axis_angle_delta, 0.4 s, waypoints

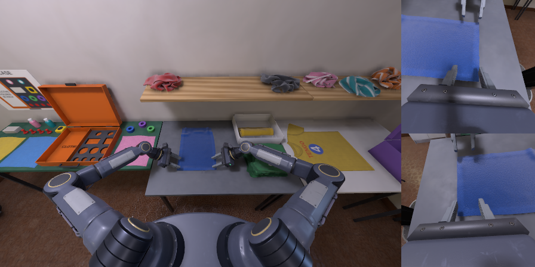R 469 -82 48, 0 74 -67, 100 0 1, 49. L 467 136 48, 1 -75 -66, -100 -2 0, 51. Base. Head 0 48. Camera 52 0 773, 67 0 -74, 0 -100 0

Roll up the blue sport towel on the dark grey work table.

right position: -0.4 -0.6 -2.8; rotation: -0.03 0.19 0.98 1.0
left position: -0.6 0.3 -2.8; rotation: 0.98 0.16 -0.09 0.6
base: 0.0 0.0 0.0
head: 0.1 0.0
